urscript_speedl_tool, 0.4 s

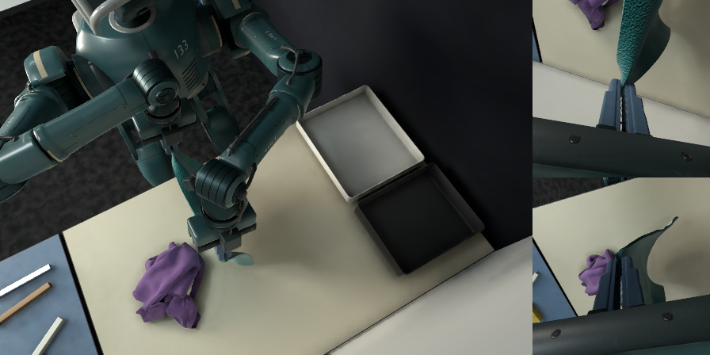R -224 737 395, -13 99 -6, 88 14 46, 4. L -100 737 166, -9 95 -28, 87 21 44, 4. Base. Camera 1807, -2 92 40, 100 2 0

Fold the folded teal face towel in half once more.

speedl(in_tool([0.000, 0.000, 0.000, 0.00, 0.00, 0.00]), a=5) # right
rq_move(250) # right
speedl(in_tool([0.000, 0.000, 0.000, 0.00, 0.00, 0.00]), a=5) # left
rq_move(251) # left
set_base([0.000, 0.000, 0.000])
